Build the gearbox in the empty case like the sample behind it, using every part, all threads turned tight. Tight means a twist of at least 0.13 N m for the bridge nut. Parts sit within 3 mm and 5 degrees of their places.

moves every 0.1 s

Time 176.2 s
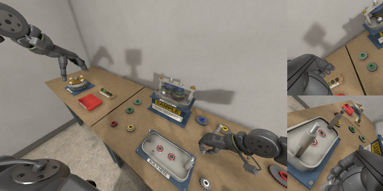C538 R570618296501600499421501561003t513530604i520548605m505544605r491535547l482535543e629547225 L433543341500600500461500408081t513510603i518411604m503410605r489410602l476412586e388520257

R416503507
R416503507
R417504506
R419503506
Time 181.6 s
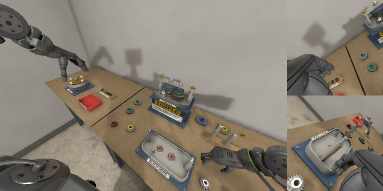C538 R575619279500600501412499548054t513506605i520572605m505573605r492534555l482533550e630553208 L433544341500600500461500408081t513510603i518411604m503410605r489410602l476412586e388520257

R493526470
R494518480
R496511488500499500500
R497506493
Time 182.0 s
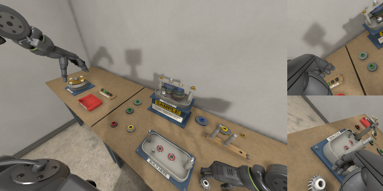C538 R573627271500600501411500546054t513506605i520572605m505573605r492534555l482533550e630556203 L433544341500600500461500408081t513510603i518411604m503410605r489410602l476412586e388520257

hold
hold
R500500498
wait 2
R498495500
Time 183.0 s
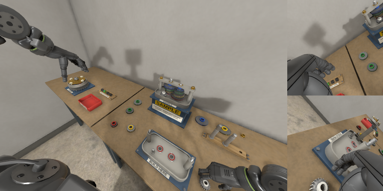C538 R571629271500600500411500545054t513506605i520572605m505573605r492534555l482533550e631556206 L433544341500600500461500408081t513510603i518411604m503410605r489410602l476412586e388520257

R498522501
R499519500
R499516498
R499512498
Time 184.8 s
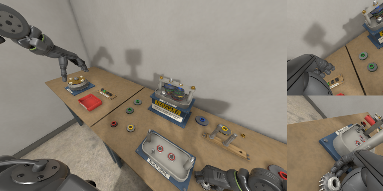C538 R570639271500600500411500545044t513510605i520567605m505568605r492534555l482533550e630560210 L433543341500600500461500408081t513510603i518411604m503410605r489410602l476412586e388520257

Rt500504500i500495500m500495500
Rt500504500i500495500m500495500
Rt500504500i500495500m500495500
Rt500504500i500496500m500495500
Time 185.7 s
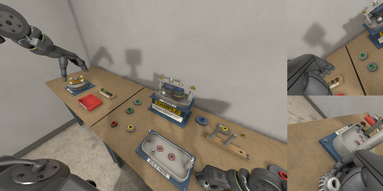C538 R570639271500600500411500545033t513515604i520561605m505562605r492534554l482533548e630560210 L433543341500600500461500408081t513510603i518411604m503410605r489410602l476412586e388520257

R500497499t500514497i500492498m500492498r500500498l501500498
R500492500r500500498
R500486501r500500498l500500498
R503477509500501500500i499493499r500500498l500500498
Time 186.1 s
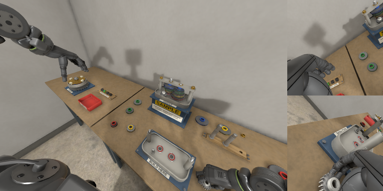C538 R570637271500600500411500545033t512515604i521560605m506561605r492534551l483533546e630560209 L433543341500600500461500408081t513510603i518411604m503410605r489410602l476412586e388520257

R507469522500502500500
R506461537500503500500t502514497r500500498l500500498
R498457549500504500500
R480460551500505500500e495482550
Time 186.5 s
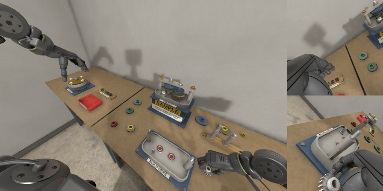C538 R572624283500600499412500548033t513515604i520560605m506561605r492534549l482533544e630556215 L433543341500600500461500408081t513510603i518411604m503410605r489410602l476412586e388520257

R458469545500506500500r500501499l500501499e491480559
R439481533501506500500e485482564
R428492521501506500500e478486567
R422500512501505500500
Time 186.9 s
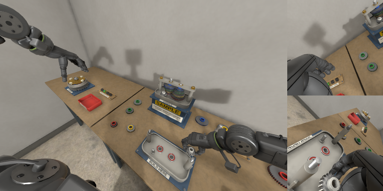C538 R554616297501600499416501555033t513515604i520560605m506561605r492534548l482534543e625550237 L433544340500600500461500408081t513510603i518411604m503410605r489410602l476412586e388520256

R421504507501504501500r500501499l500501499
R425505505501504501500
R434504505
R447503503501503501500
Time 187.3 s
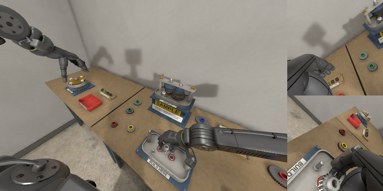C538 R527618300501600499419502558033t513515604i520560605m506561605r492535547l482535543e612553260 L433544340500600500461500408081t513510603i518411604m503410605r489410602l476412586e388520256

R462503501
R475502500
R486501499501501501500
R493500499e494500506
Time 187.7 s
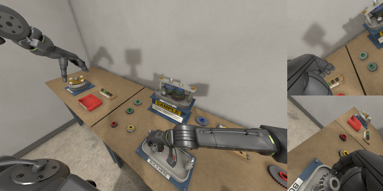C538 R516619301500600499420501560033t513515604i520560605m506561605r492535547l482535543e605556268 L433544340500600500461500408081t513510603i518411604m503410605r489410602l476412586e388520256

hold
hold
hold
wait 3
R501499498
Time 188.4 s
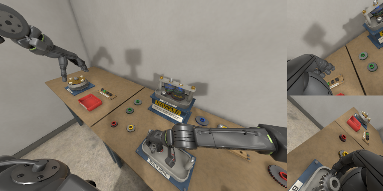C538 R515619300500600500420500560033t513515604i520560605m506561605r492535547l482535543e604555268 L433543340500600500461500408081t513510603i518411604m503410605r489410602l476412586e388520256

hold
hold
R501499499
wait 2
R501504499
R500509499
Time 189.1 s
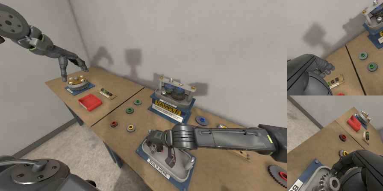C538 R516620301500600499420500560033t513515604i520560605m506561605r492535547l482535543e605556268 L433543340500600500461500408081t513510603i518411604m503410605r489410602l476412586e388520256

R500511499
R500510499
R500509499
R500508499
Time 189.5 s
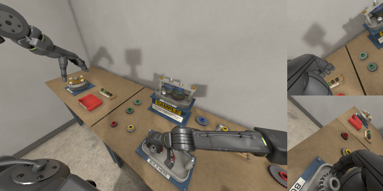C538 R515623301500600500420500560033t513515604i520560605m506561605r492535547l482535543e604559268 L433543340500600500461500408081t513510603i518411604m503410605r489410602l476412586e388520256

R501508499
R501509498
R501511498501500500500
R500512498
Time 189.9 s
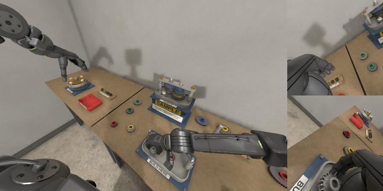C538 R515627301500600500420500560033t513515604i520560605m506561605r492535547l482535543e604562268 L433543340500600500461500408081t513510603i518411604m503410605r489410602l476412586e388520256

R500510499
R500507499
hold
hold
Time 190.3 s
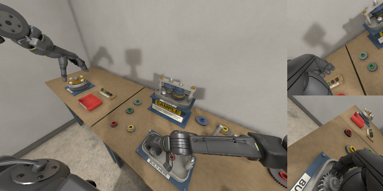C538 R515630301500600500420500560033t513515604i520560605m506561605r492535547l482535543e604564268 L433544340500600500461500408081t513510603i518411604m503410605r489410602l476412586e388520256

Rt500514497m500493498r499501499
hold
hold
Rt500507499i499496499m500497499
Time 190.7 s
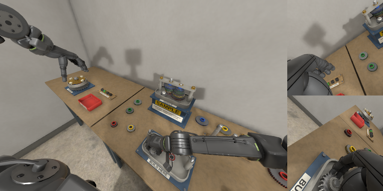C538 R515630301500600500420500560033t513515604i520560605m506561605r491536547l482535542e604564268 L433543340500600500461500408081t513510603i518411604m503410605r489410602l476412586e388520256

Rt501500500i500501500m499500500r501499500
R501498498t501499500m500501500
R501496498t500499500i500502500m500502500
R500490499t500498500i500502500m500502500
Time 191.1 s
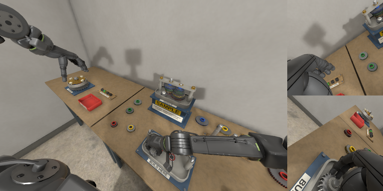C538 R515629301500600500420500560037t513513604i520562605m506563605r492535547l482535542e604564268 L433543340500600500461500408081t513510603i518411604m503410605r489410602l476412586e388520256

R501483499t500497500i500503500m500503500
R503475498t500494500i500508500m500507500r499500503l500498502
R509469495t500496500r500499503l500498504e509474494
R521462493r500499506l500499503e517467484
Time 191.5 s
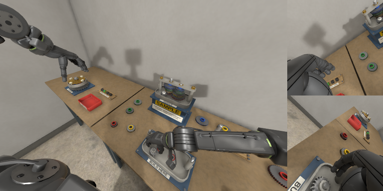C538 R517620300500600500420500560048t513509604i520569605m506570605r492534550l482533545e605558267 L433544340500600500461500408081t513510603i518411604m503410605r489410602l476412586e389520256

R534455490l501500505e527459471
R548451490r500500502e536459455
R559450491r500500502
R569457496
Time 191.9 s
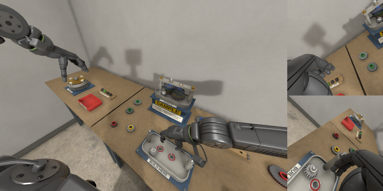C538 R535603298500600501420500561049t513508604i520570605m506570605r492534554l482533549e617544253 L433544340500600500461500408081t513510603i518411604m503410605r489410602l476412586e388520256

R575466502l500500501
R580480509r500500502
R582491515
R582499521
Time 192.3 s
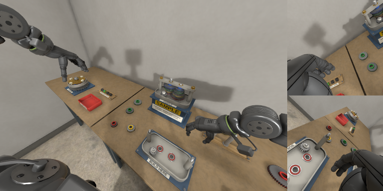C538 R563596302500600501420499560050t513508604i520570605m506570605r492534556l482533550e627545232 L433543341500600500461500408081t513510603i518411604m503410605r489410602l476412586e388521257

R582503525e506512482
R580506529e502510496
R577508531e499509508
R569509531e497509515
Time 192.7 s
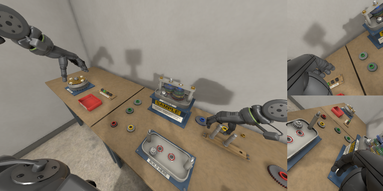C538 R590598312499600500420499560050t513508604i520570605m506570605r492534556l482533550e628549228 L433544341500600500461500408081t513510603i518411604m503410605r489410602l476412586e388521257

R559509529e495507520
R544507522500500499500
R530505516
R518503509
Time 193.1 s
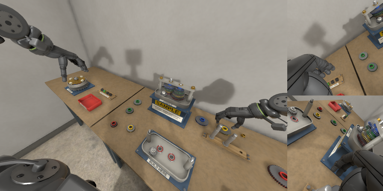C538 R605600320499600500420499560050t513508604i520570605m506570605r492534556l482533550e626551234 L433543340500600500461500408081t513510603i518411604m503410605r489410602l476412586e388521256

R510502505
R505501501
hold
R501500499
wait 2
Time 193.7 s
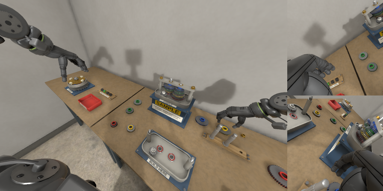C538 R607601321500600500420500560050t513508604i520570605m506570605r492534556l482533550e626552236 L433543340500600500461500408081t513510603i518411604m503410605r489410602l476412586e388521257

R496499502t499506500i499495500m500495500
R493500504
R493506505i500495500m500495500
R495513503t500504500i500496500m500496500
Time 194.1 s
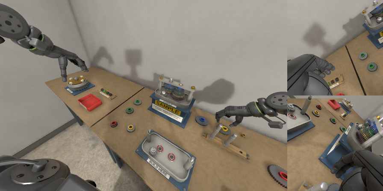C538 R606602323500600500420500560040t512513604i520566605m505566605r492534556l482533550e626552237 L433543340500600500461500408081t513510603i518411604m503410605r489410602l476412586e388521257

R497516501t501504500i500498500m500498500r500500499
R499515499t500501500i500498500m500498500r499500500
R500513498t500502500i500498500m500498500
R500512498t500507499i500495499m500496499r500500499l500500499
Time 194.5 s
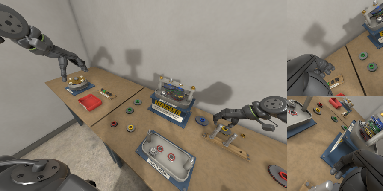C538 R605607323500600500420500560034t513516604i520563605m505563605r491534555l482533550e625554238 L433543340500600500461500408081t513510603i518411604m503410605r489410602l476412586e388520256

R500509499t500501500i500499500m499500500r501500500l500499500
R500506499t500498500i500501500m500501500
Rr500500501l500500501
Rt500498500
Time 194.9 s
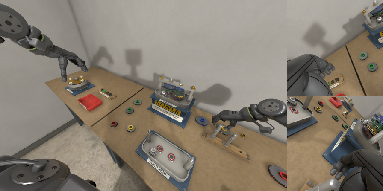C538 R605610323500600500420500560033t513517604i520562605m505562605r492534555l482532550e625556238 L433543340500600500461500408081t513510603i518411604m503410605r489410602l476412586e388520256

hold
hold
Rt500505500i500495500m500496500
hold
Ri500495500m500495500
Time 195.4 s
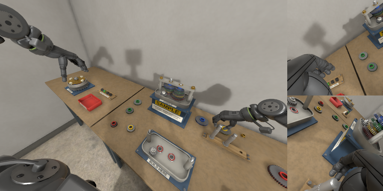C538 R605610323500600500420500560026t513520604i520558605m505559605r492534556l482533550e625556238 L433543340500600500461500408081t513510603i518411604m503410605r489410602l476412586e388520256

Rt500504500i500495500m500495500
Ri500495500m500496500
Rt500503500i500495500m500495500
Rt500504500i500495500m500495500
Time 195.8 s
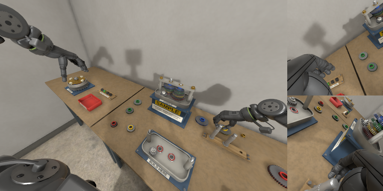C538 R605610323500600500420500560017t513523604i520552605m505554605r492534556l482533550e625556238 L433543340500600500461500408081t513510603i518411604m503410605r489410602l476412586e388521256

Ri500495500m500495500
Rt500504500i500495500m500495500
Rt500499500i500499500m500495500
Rt500501500i500498500m500499500
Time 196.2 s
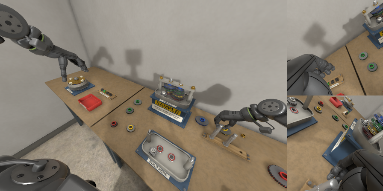C538 R605610323500600500420500560012t512524605i520550606m505549606r492534556l482533550e625556238 L433543340500600500461500408081t513510603i518411604m503410605r489410602l476412586e388521256

Rt501507498i499496499m500498499r500500499l500500499
Rt501514496i499494498m500497498r500500497l501500498
Rt501512497
R500499499t501512497i499493498m499495498l501500498
R500497499r500500498l500500498
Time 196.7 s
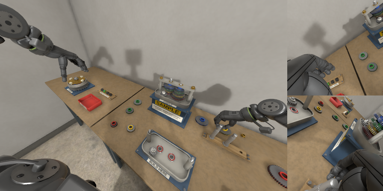C538 R605610323500600500420500560010t512526604i521549606m505549605r492534553l483533548e625556238 L433543340500600500461500408081t513510603i518411604m503410605r489410602l476412586e388520257

R500491499r500500498
R500484499i498492497r500500498l500500498
R493478497t502513496m500494497r500500498e500487498
R481476494t502515495i497491496r500500498l501501498 Le501498500
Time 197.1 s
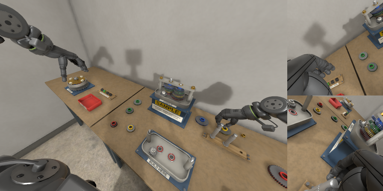C538 R604606323500600500420500560009t512526604i521549606m505548605r492534551l482533546e625553237 L433543340500600500461500408081t513510603i518411604m503410605r489410602l476412586e388520256

R463476490m500494497r500500498
R444478486r500500498l500500498
R430481483r500501498l500500498
R423484481
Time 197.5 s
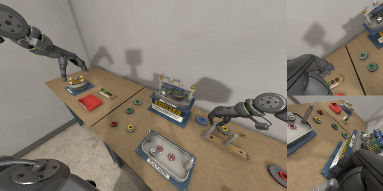C538 R587598319501600500420500560009t512527604i520549606m505548605r492534548l482533544e626548236 L433543340500600500461500408081t513510603i518411604m503410605r489410602l476412586e388520256

R420488480
R418492480e490483519
R418495480r499501499l500501500e485481527
R418499480e479479534
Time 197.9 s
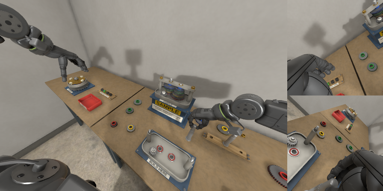C538 R558595313501600500420501560009t512527604i520549606m505548605r492535548l482534543e622542242 L433543340500600500461500408081t513510603i518411604m503410605r489410602l476412586e388520256

R422502481e475481538
R430504482e472484538
R443504485e474488533
R459504489e479493525
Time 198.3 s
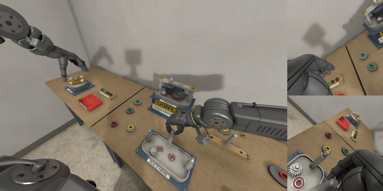C538 R533597306501600500420501560009t512527604i520549606m505548605r491535547l482535543e614535255 L433544340500600500461500408081t513510603i518411604m503410605r489410602l476412586e389520256

R473502492e485496517
R485501495
R493500497
hold
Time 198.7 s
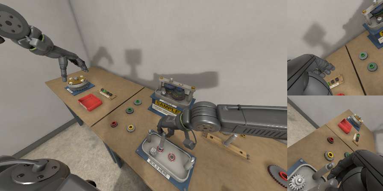C538 R525598305500600500420500560009t512527604i520549606m505548605r491535547l482535543e609534259 L433544340500600500461500408081t513510603i518411604m503410605r489410602l476412586e389520256

hold
hold
R500504499
R500509499
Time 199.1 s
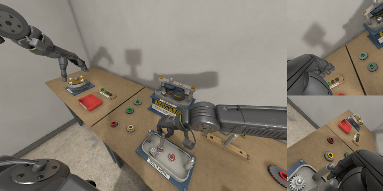C538 R525598305500600500420500560009t512527604i520549606m505548605r491535547l482535543e609535260 L433544340500600500461500408081t513510603i518411604m503410605r489410602l476412586e388520256

R499512499
R500511499
R500509499501500500500
R500507499
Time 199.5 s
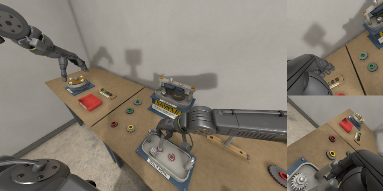C538 R525603305500600500420500560009t512527604i520549606m505548605r491535547l482535543e609538261 L433544340500600500461500408081t513510603i518411604m503410605r489410602l476412586e388520256

R500506498
R500506498
R501505498
R501504498
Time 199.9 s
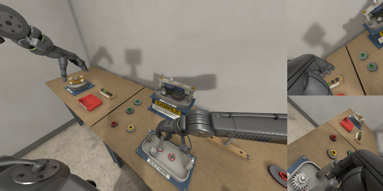C538 R525606305500600500420500560009t512527604i520549606m505548605r491535547l482535543e609539262 L433544340500600500461500408081t513510603i518411604m503410605r489410602l476412586e388520256

hold
hold
hold
Rt500508498i499495499m500497499
Rt500499500i500499500m500499500
